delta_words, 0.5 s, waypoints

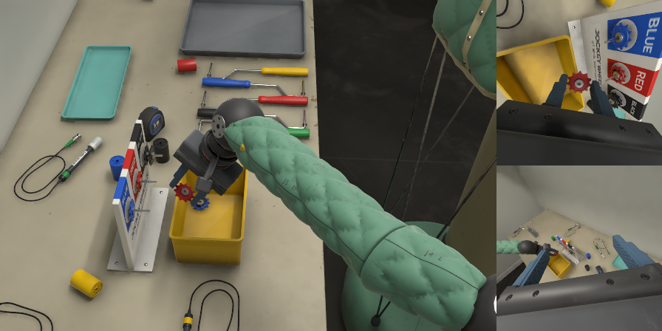R -80 394 1161, -62 40 -68, -73 3 68, 110. L -114 811 734, -48 87 11, -77 -48 43, 40. Camera 1762, 0 71 70, 100 0 0

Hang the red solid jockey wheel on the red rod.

R right 0 tipaway 0 L left 4 up 2 away 8 tipnear 8 cw 16 tipleft 14 close 10
